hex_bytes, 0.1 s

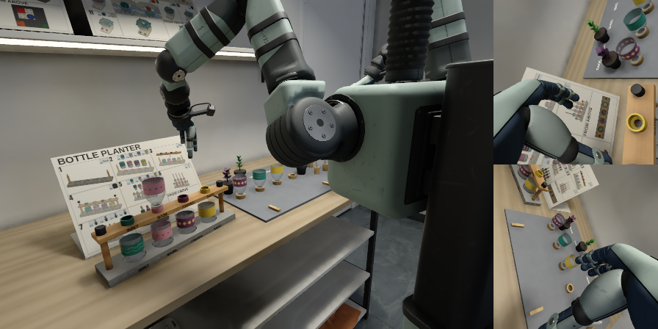R 372 85 902, 0 100 1, -96 -1 28, 81, tips 13 -10 103, 18 89 104, 3 90 105, -11 90 102. L -174 164 740, -1 100 0, 11 0 -99, 74, tips 13 4 105, 20 -83 105, 5 -83 105, -8 -34 55. Base. Camera 1218, -2 28 96, 100 5 0

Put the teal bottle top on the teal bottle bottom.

8008008008008008000008008008008008008008008008008008008008D072C84C7F88007EE154800800800800800800800800800800800800800800800
